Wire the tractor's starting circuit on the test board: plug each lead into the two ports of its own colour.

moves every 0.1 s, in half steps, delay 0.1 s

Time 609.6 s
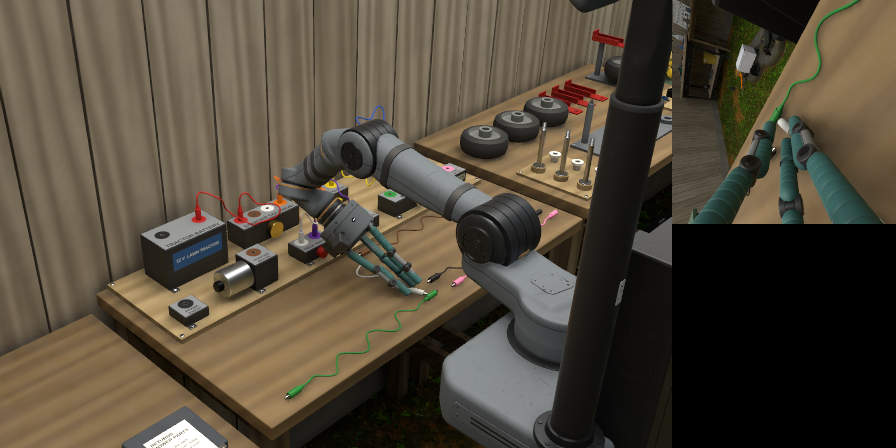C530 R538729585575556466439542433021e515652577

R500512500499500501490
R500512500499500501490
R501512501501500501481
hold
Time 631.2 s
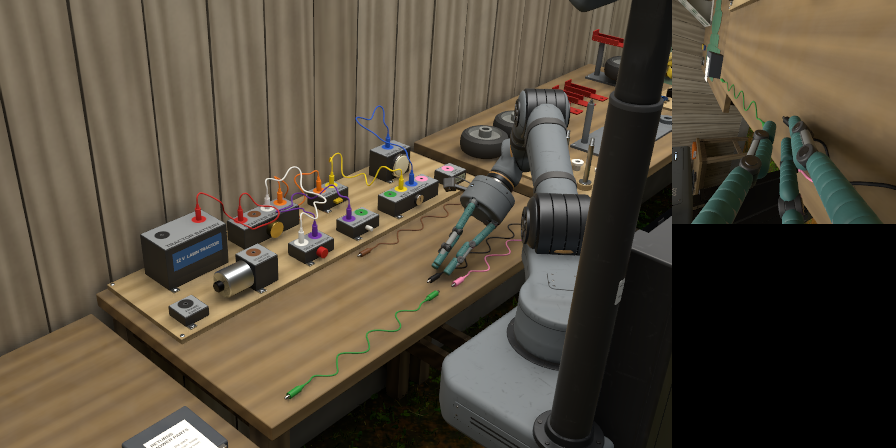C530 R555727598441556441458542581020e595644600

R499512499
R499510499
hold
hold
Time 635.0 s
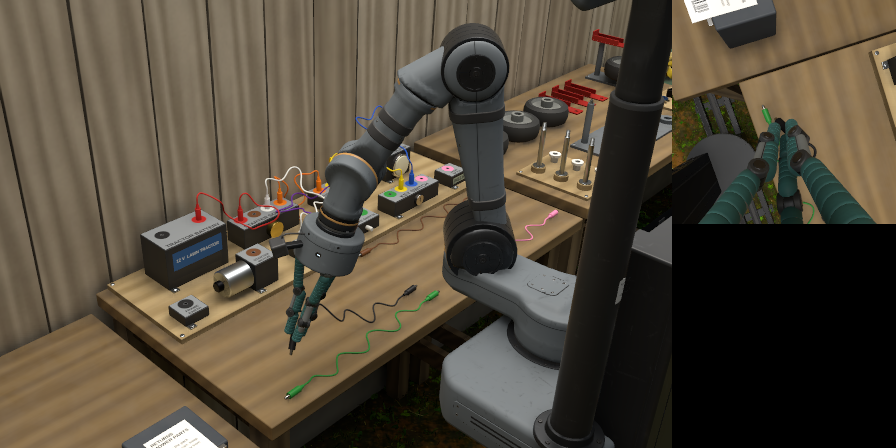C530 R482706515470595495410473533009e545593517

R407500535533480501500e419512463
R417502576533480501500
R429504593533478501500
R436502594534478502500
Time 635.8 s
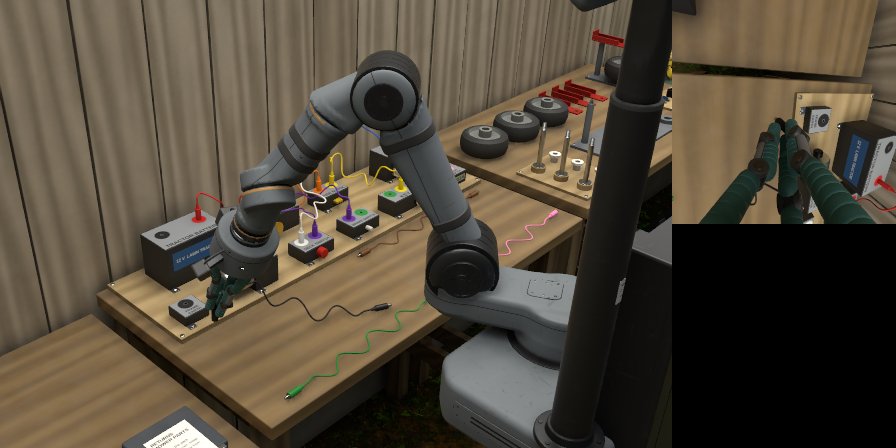C530 R448708537466589529406468487009e515600510

R447508583528484503500
R457510564520490503500
R468512550511496500500
R479512536
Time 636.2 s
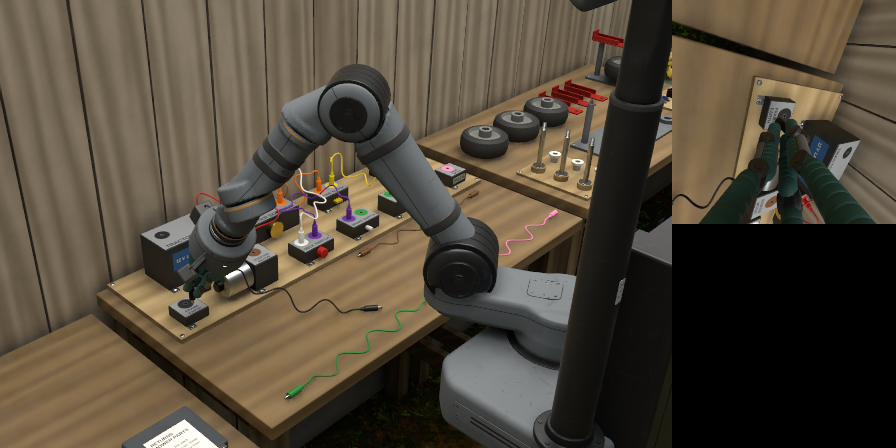C530 R436710553461583541409472469009e505606514

R486512526
R493506513
hold
hold
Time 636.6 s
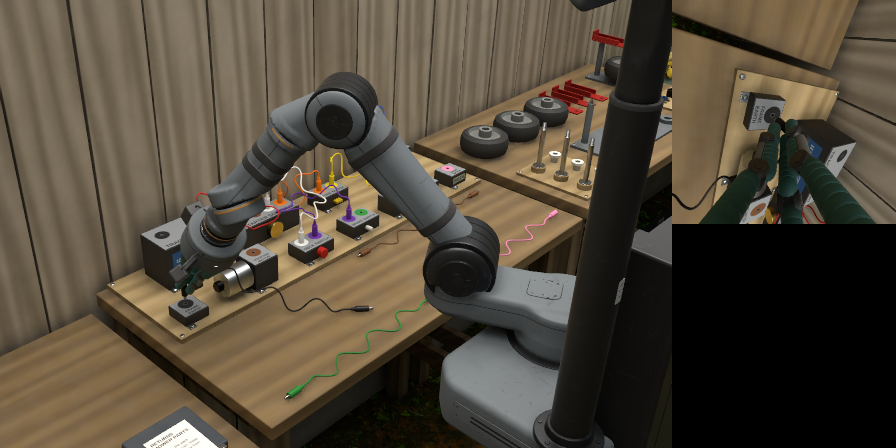C530 R432712559461582542409473469009e502609517

R501500501
hold
hold
R499510504
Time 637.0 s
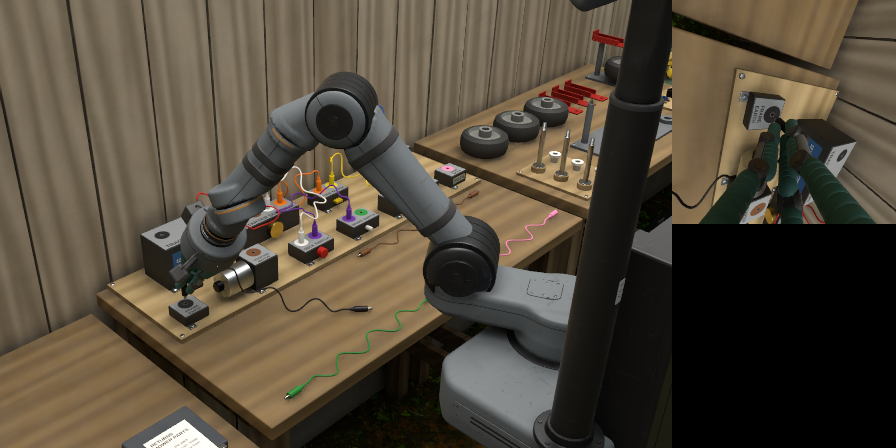C530 R433712559461582542409473469009e502609517

R499518507
R497516506500498500500
R500512503
R500510500499500499500
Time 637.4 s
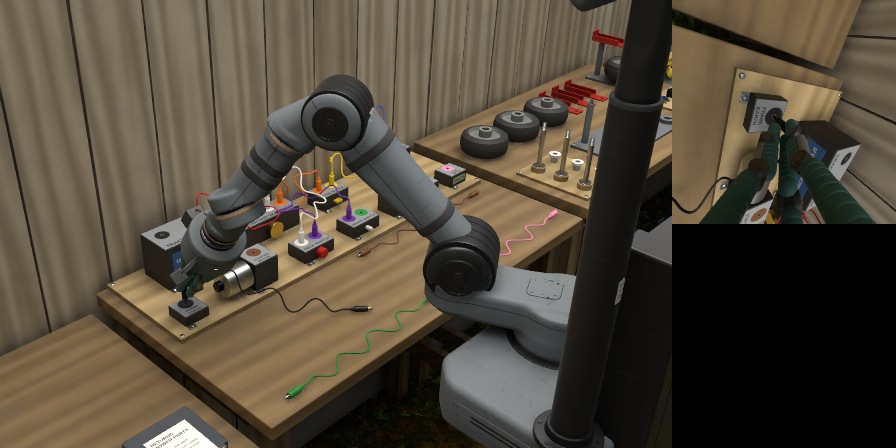C530 R432715560461582542409473468009e500611518

R500510500
R500514500
R500520500
R500524500500500497500
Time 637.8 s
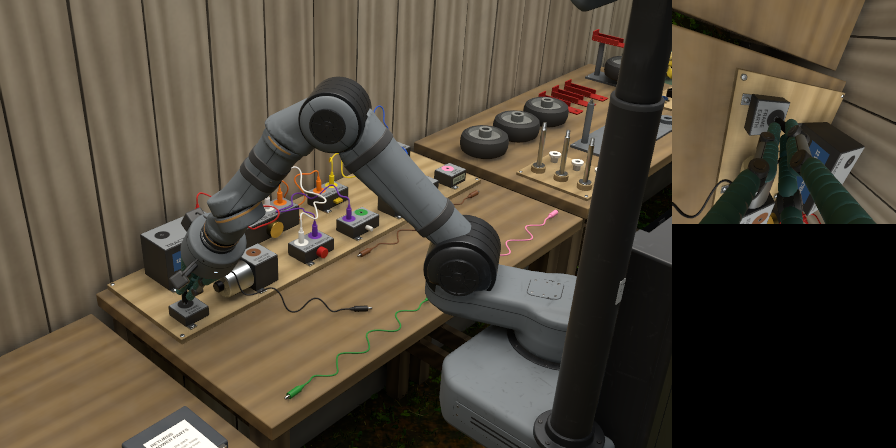C530 R432717560461582542409473468009e499612519

R500530500499500496500
R501532501496500496500
R503534500
R503536500
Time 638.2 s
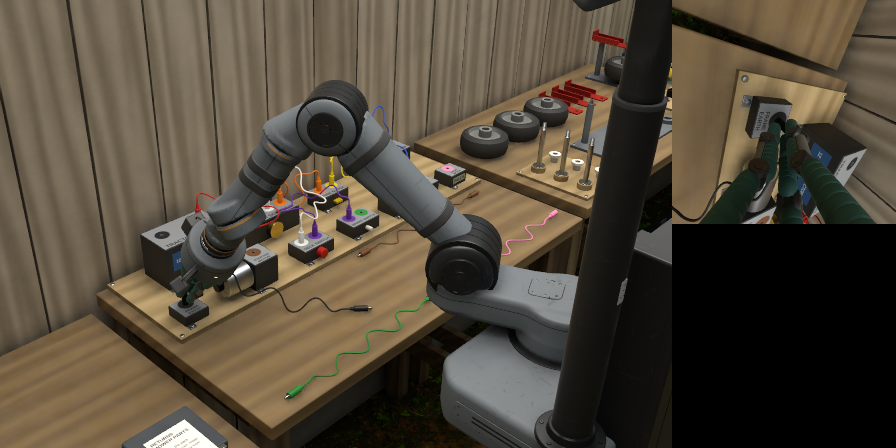C530 R432718560461581543409473468009e498613519

R501534499496500493500
R500524500496500493500
R500512500
R499506501497498497500
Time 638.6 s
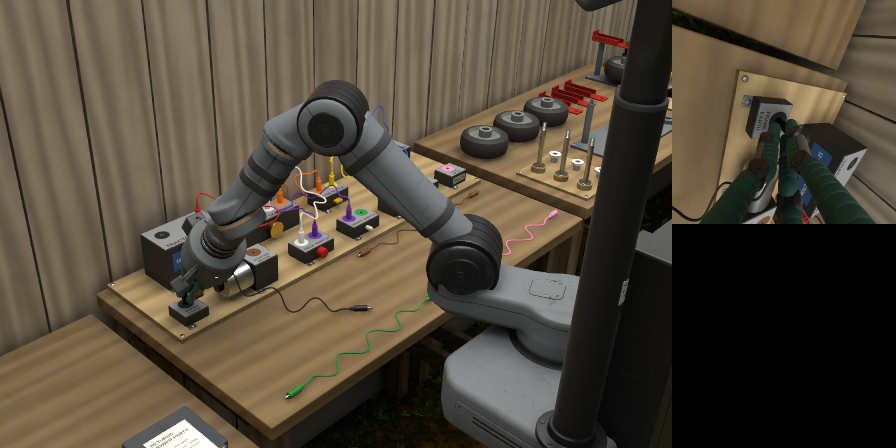C530 R432718560461582543409473469009e498613519

R499500501
R499498501500500500500
hold
hold
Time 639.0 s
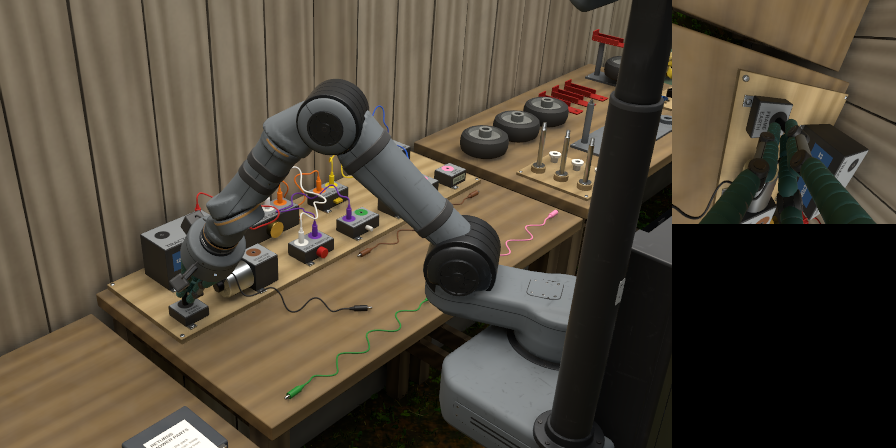C530 R432718560462583541409474468009e499613519

hold
hold
hold
R499498501500500500512
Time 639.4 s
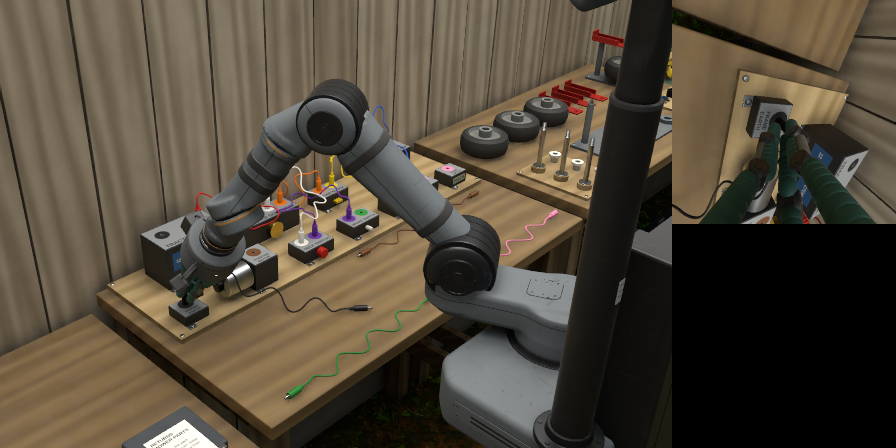C530 R432718560462583542409474468009e498613519

hold
hold
hold
hold
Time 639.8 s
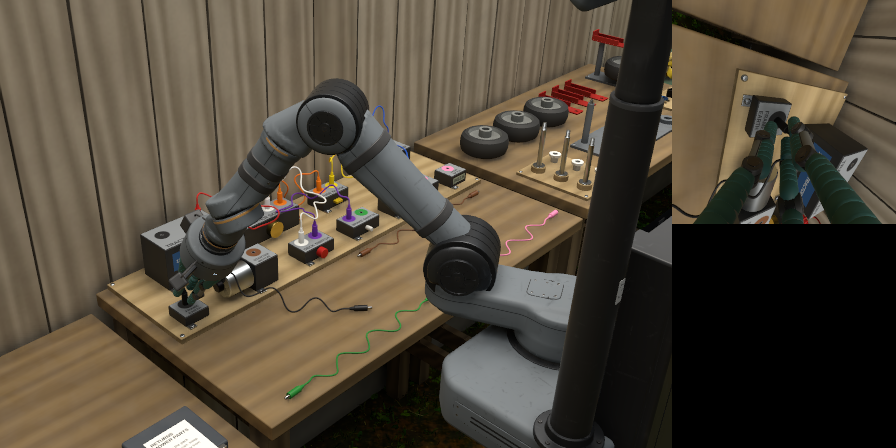C530 R432718560462583542409474469021e499613519

hold
R504494496
R513484487
R522472477
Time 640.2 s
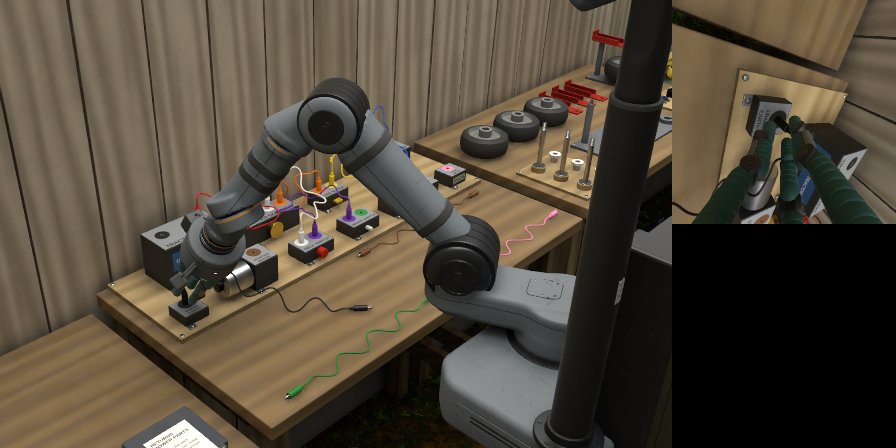C530 R433717560462583542409474468021e499612519

R531462469499498496500
R537462474496496487500
R539470485493492479500
R540480494488490475500
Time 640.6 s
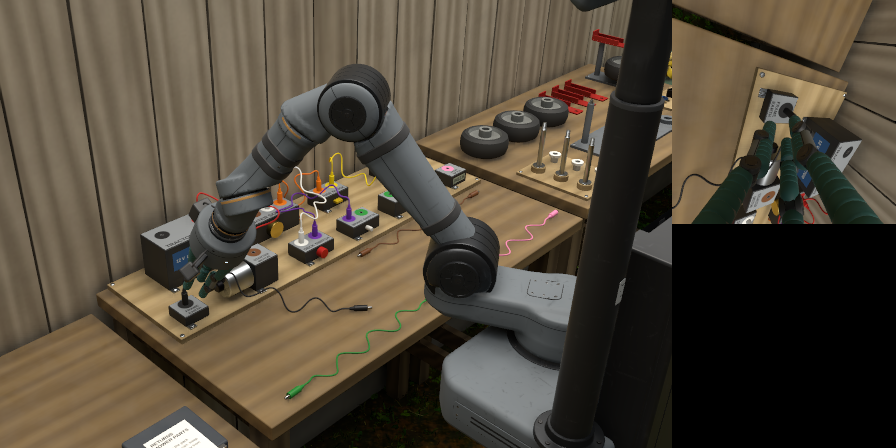C530 R439709554466585539408478467021e506606515

R547486498486488469500
R564488504483484461500
R578492512480480452500
R585496522477478449500
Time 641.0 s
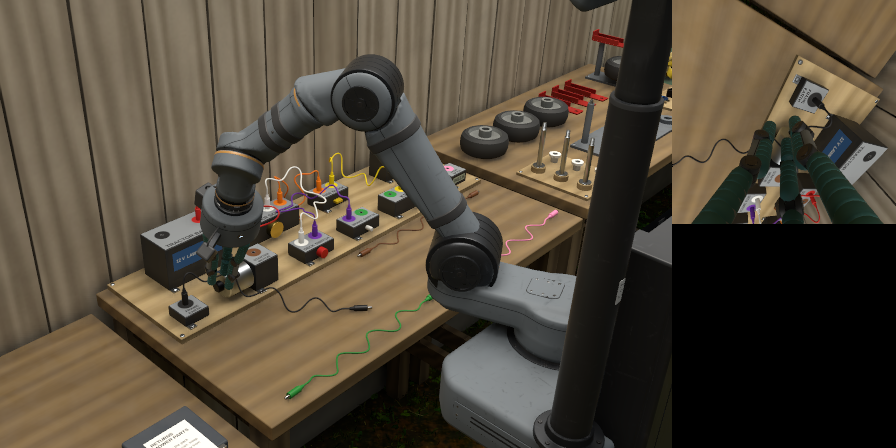C530 R452705555486595528409498459021e511604519

R584502526475478448500
R585504527475478448500
R587504529478478448500
R587504532480478446500
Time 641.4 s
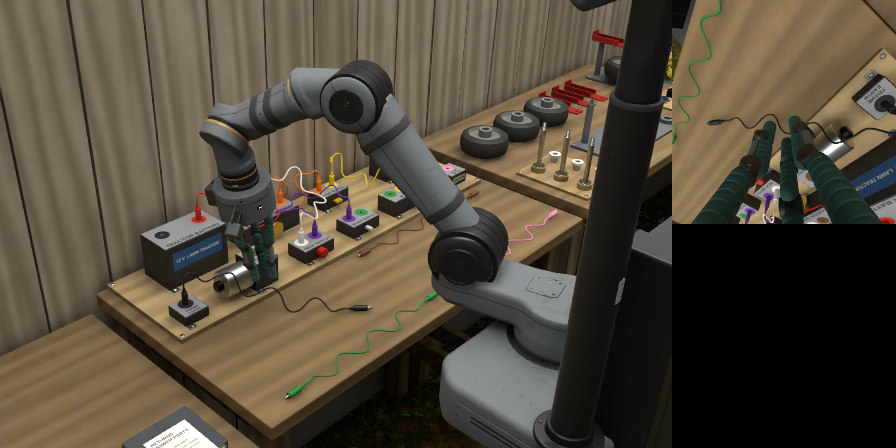C530 R470705560519597511421522442021e507609530

R587506532480478446500
R585512530478478448500
R584520529478480445500
R575534526480480446500
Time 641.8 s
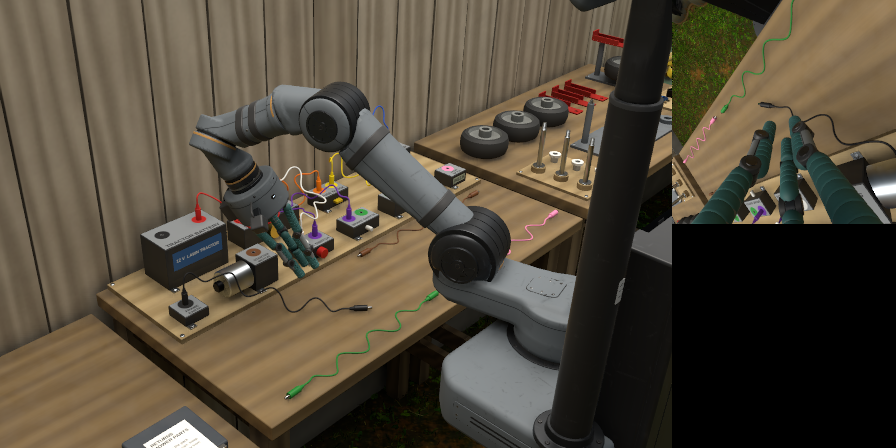C530 R489706567554584503444538426021e499621539

R562550519480478449500
R543556511483482455500
R524554504487486465500
R513542501494492480500
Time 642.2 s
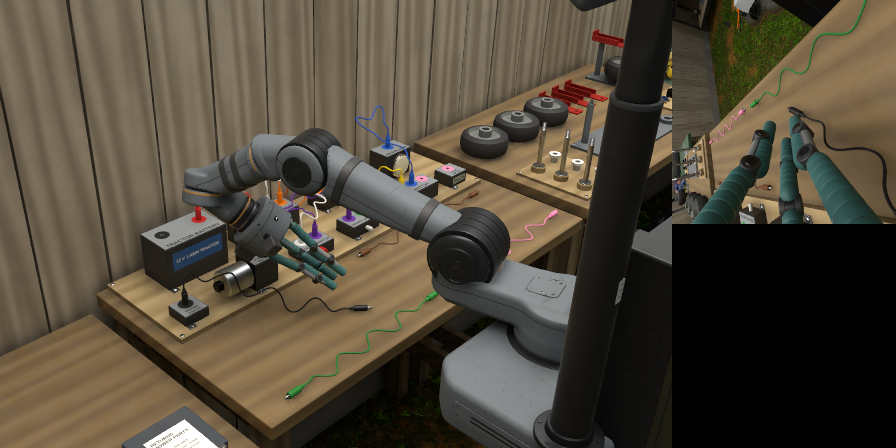C530 R500716570580561501470541414021e490643545

R508528500499496493500
R506514500
hold
hold
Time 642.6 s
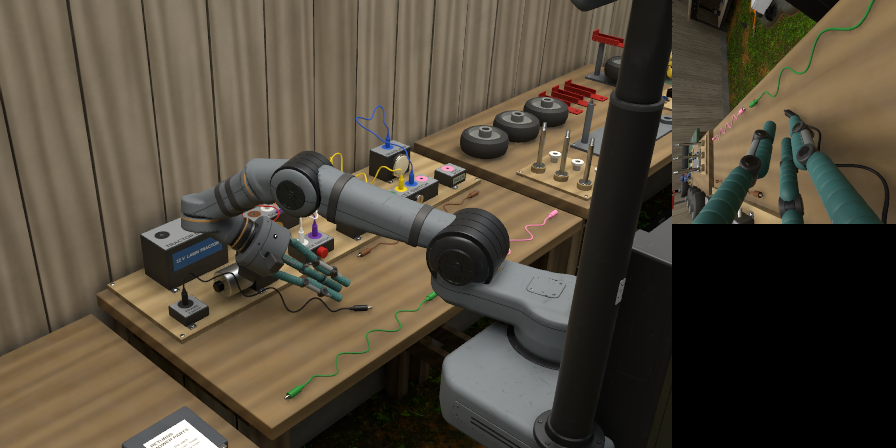C530 R502722570583556502475542413021e487653544

hold
R511496500499492510500
R524496496496484521500
R534498488493482530500
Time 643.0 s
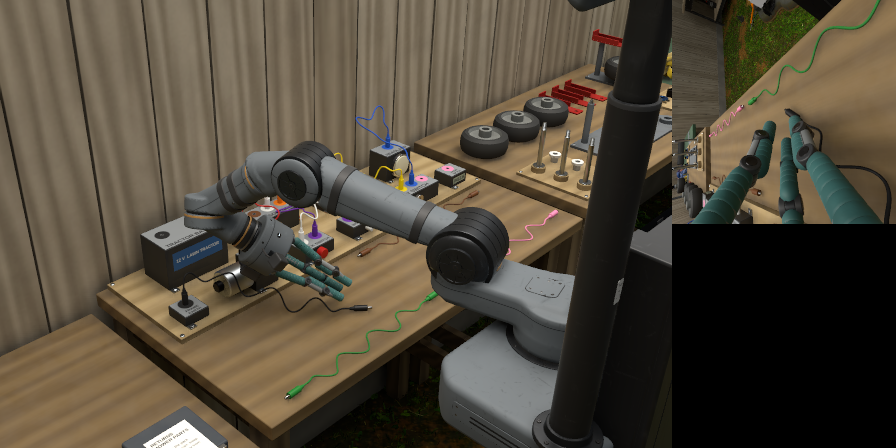C530 R503722570580560506477540411021e488648544

R535498487493482533500
R527500490495484528500
R520500491495488520500
R511500497
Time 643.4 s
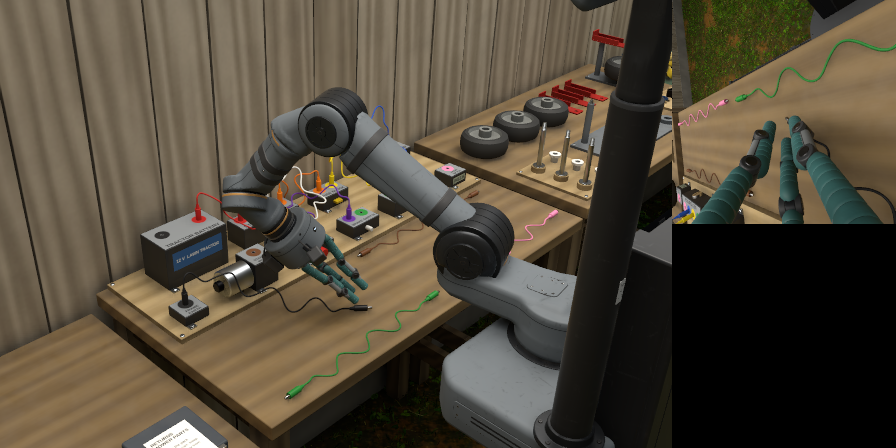C530 R510721568564576512481531407021e499624541

hold
R500500500500500500500
hold
hold
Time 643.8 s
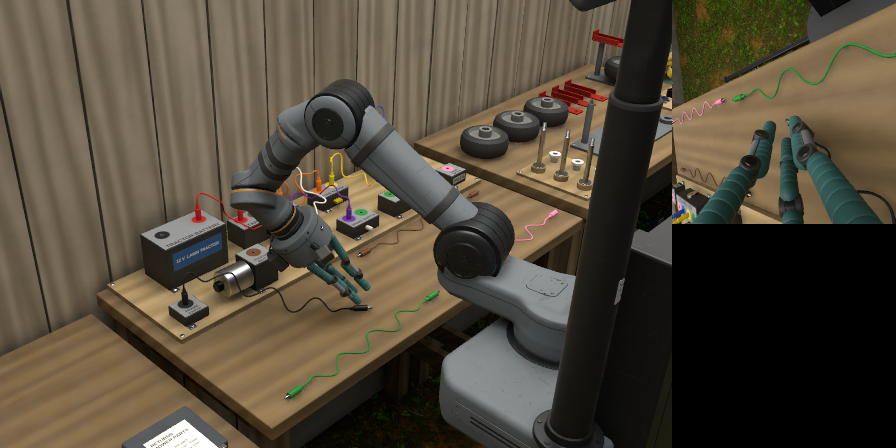C530 R511721567562577513481530407021e501621541

R499508501497496511500
R497514503496492521500
R500514503497492523500
R497516500497494520500
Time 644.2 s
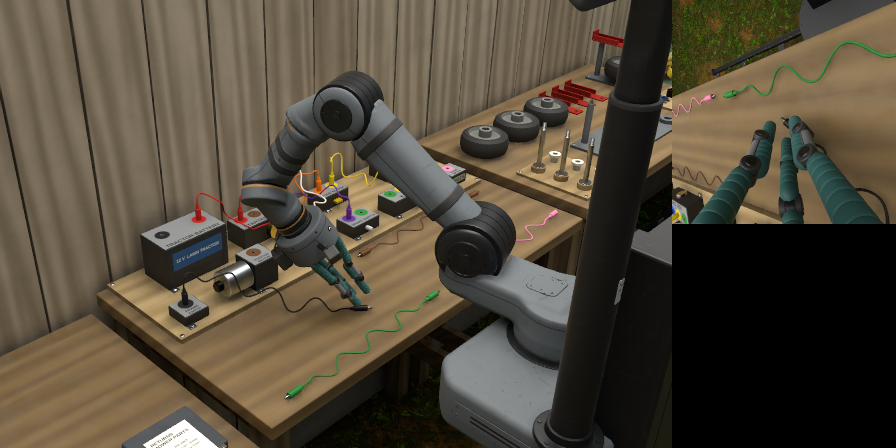C530 R511723568554583514482527405021e505617541

R496516499497496511500
R497516500
R497514500
R497510500
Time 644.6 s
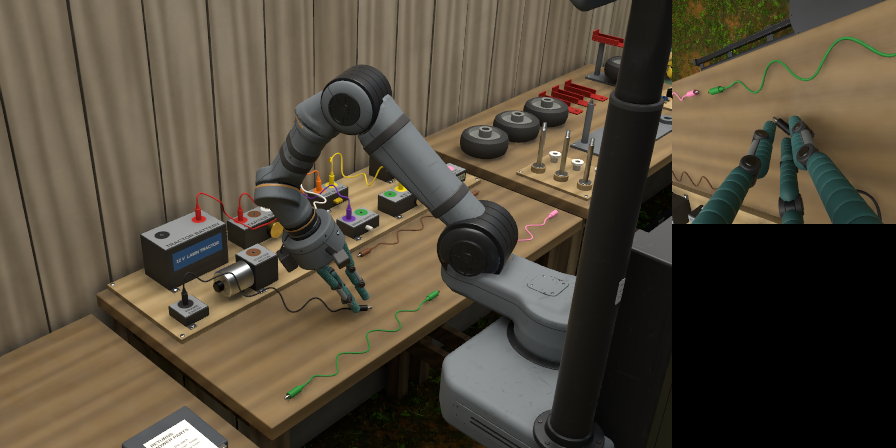C530 R510727568547587514483524405021e508615541

hold
hold
hold
R500500503
R500500503500500500479
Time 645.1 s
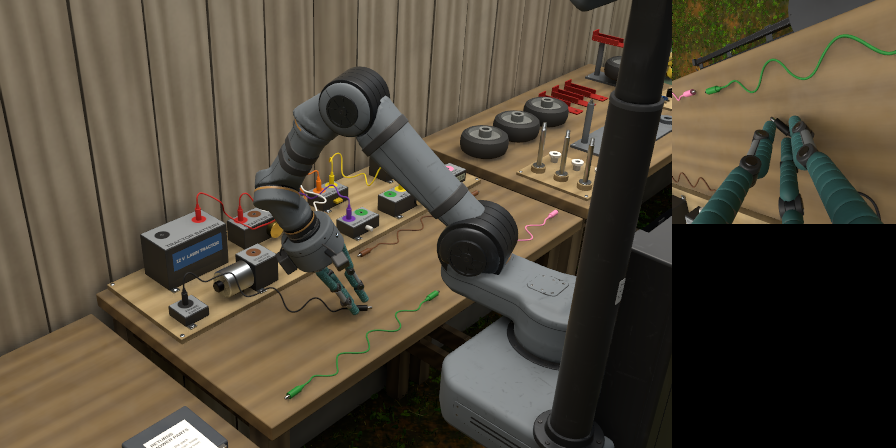C530 R510728568547587514483524405021e507616542

hold
hold
hold
hold
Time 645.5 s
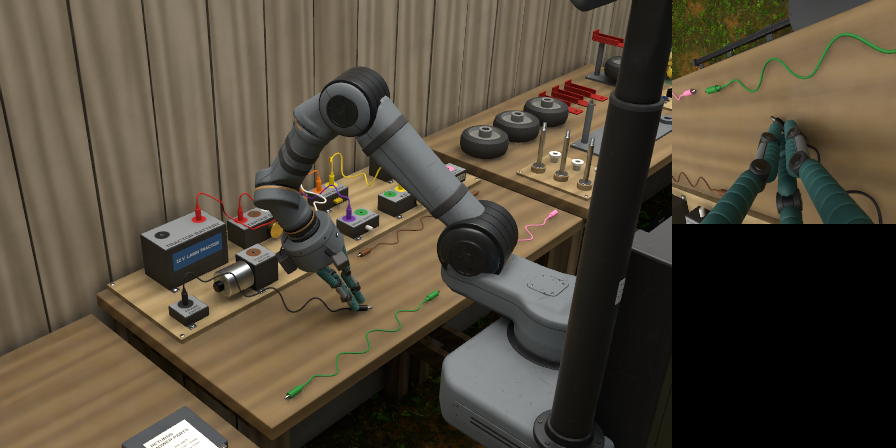C530 R510728568547587514483524405002e507616542

hold
hold
hold
hold
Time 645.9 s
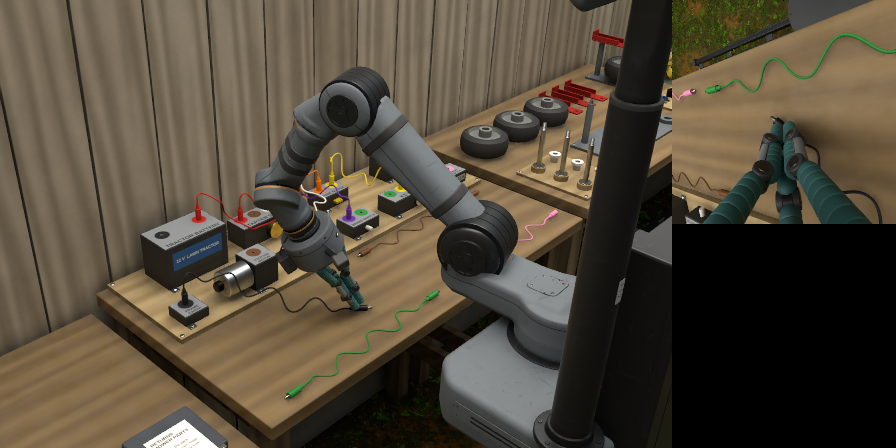C530 R510728568547587514483524405002e507616542

R500500500500500500519
hold
hold
hold
hold
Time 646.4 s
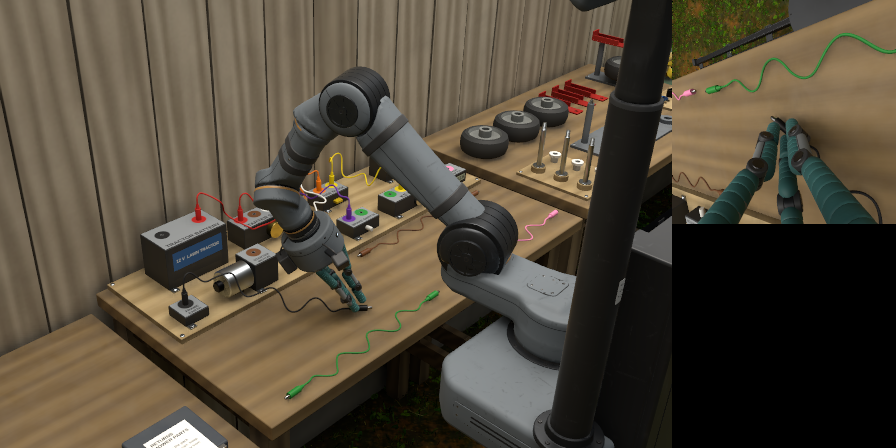C530 R510728568547587514483524405015e507616542

hold
R500498500
R499484501
R496470504
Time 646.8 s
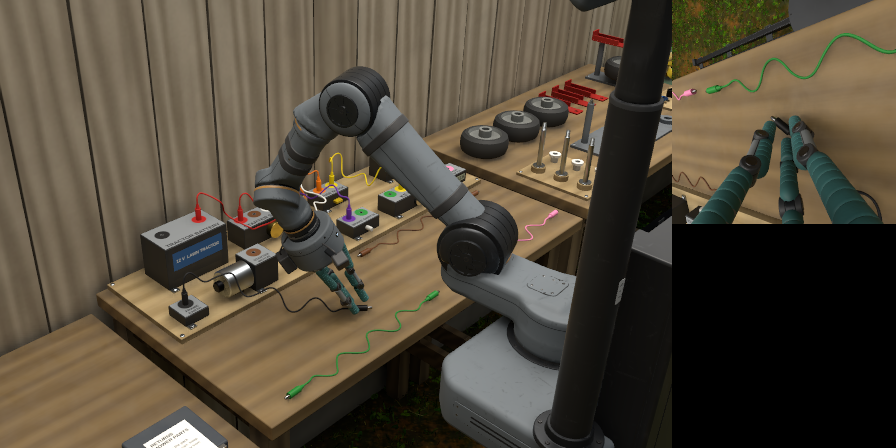C530 R510727568547587514483524405021e507616542

R487468516
R478472529
R478480529
R483488523
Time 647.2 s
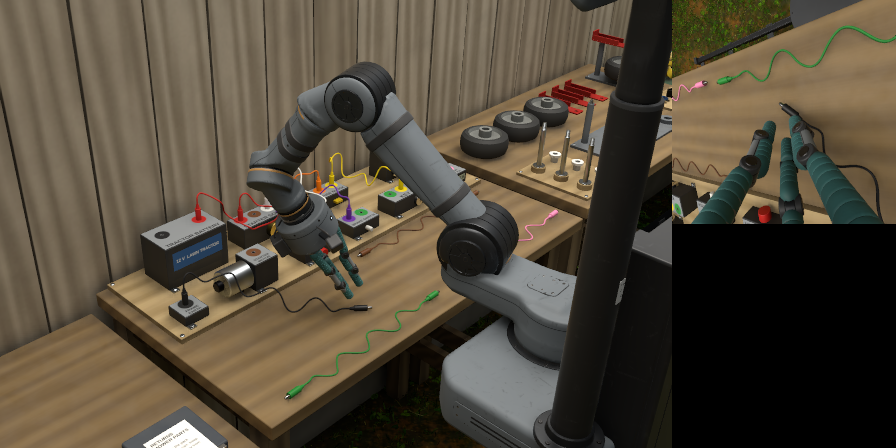C530 R507720572547587513482524405021e509614542

R492494511
R497498503
hold
hold
R503506494503504491500
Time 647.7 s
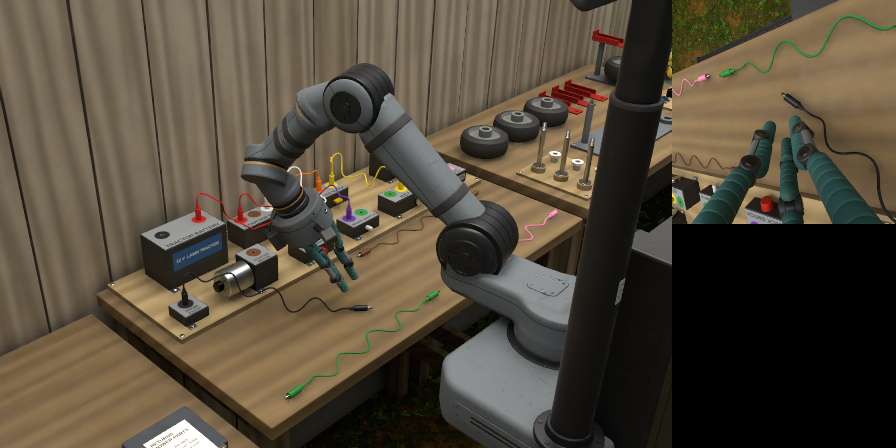C530 R505719574547587514483524405021e508615543

R506512489504510479500
R507516484507514467500
R510520484508518460500
R511522486507518459500
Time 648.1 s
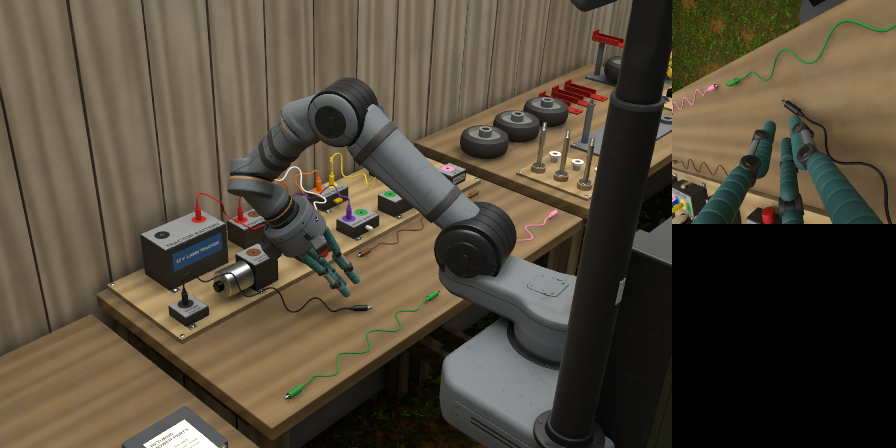C530 R506721572560579512480530407021e501623543

R510522487507516462500
R507520490505512472500
R507520493504508482500
R506518497
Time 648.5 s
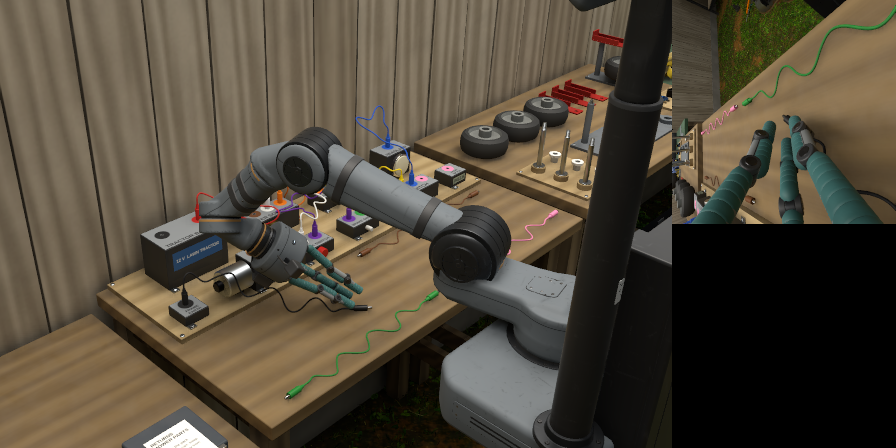C530 R508726569580559507479540411021e489644544

R503516500
R501512501
R500508500500500500500
R500506500
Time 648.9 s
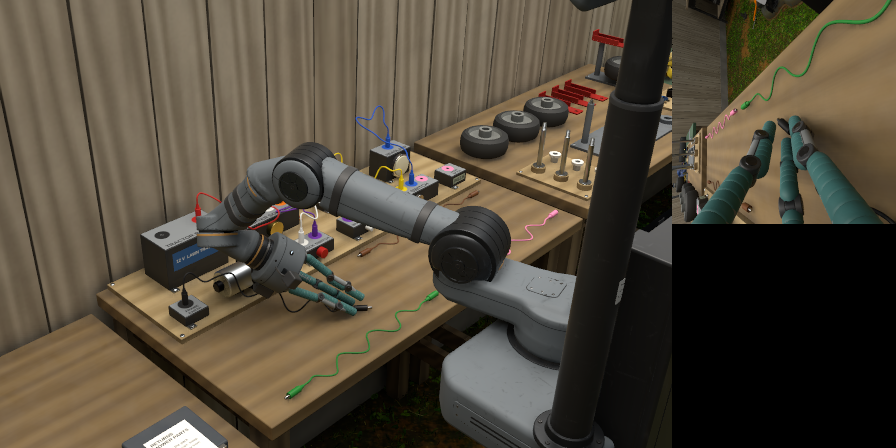C530 R509729569583556506479541411021e488649544

hold
hold
R500510500
R500512500500500500490
R500514500499500501490
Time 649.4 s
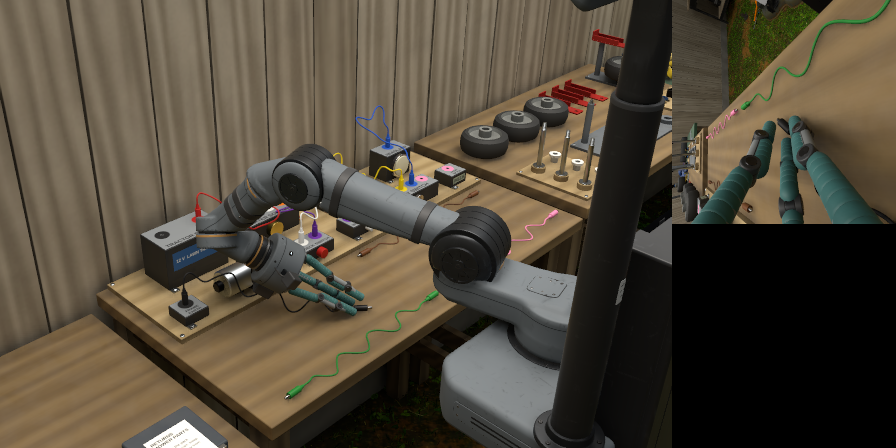C530 R509729569583556506479542412021e488650544

R501514501499500501490
R501510504499498501485
hold
hold
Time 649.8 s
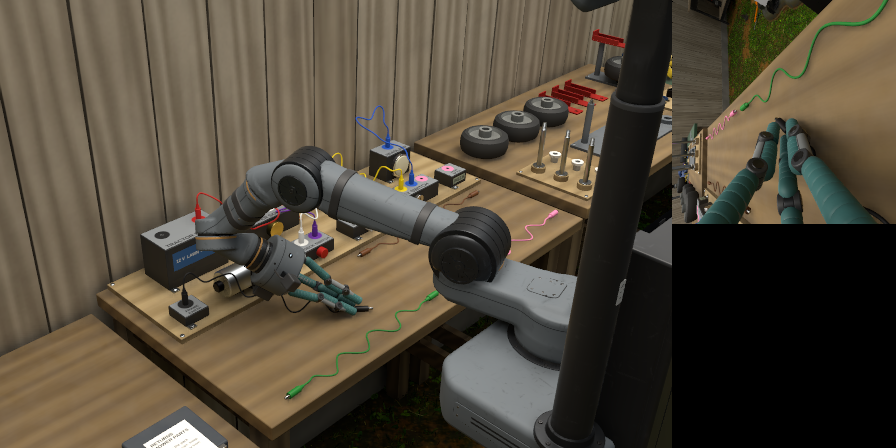C530 R509730568583555506479541411011e487651544

hold
R501508504501500501500
hold
hold
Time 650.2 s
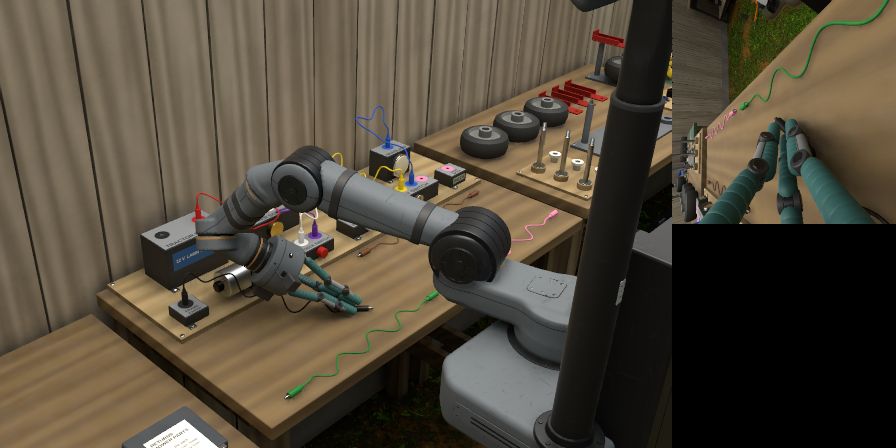C530 R509730568583555506479542412009e487651544

R501496504
R501484504500500503500
R500460503502502510500
R493440501504506518500
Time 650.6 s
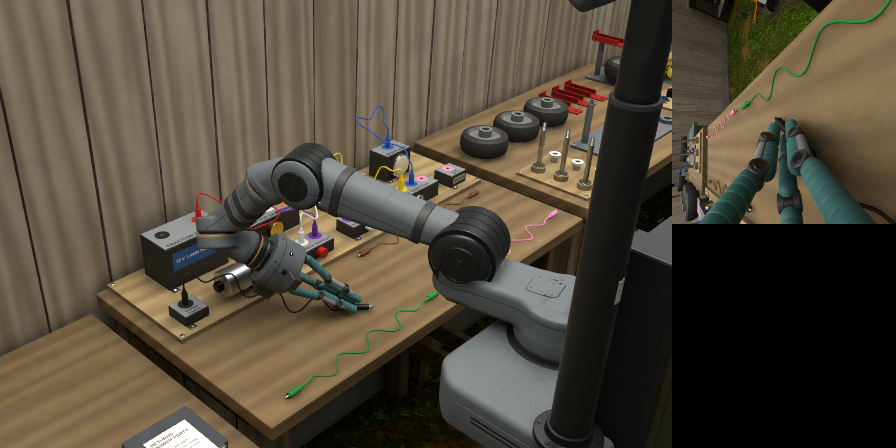C530 R509729569582556507479542412009e488648544

R462430510506510531500
R428430519509514540500
R407440524510514547500
R397454525512514548500
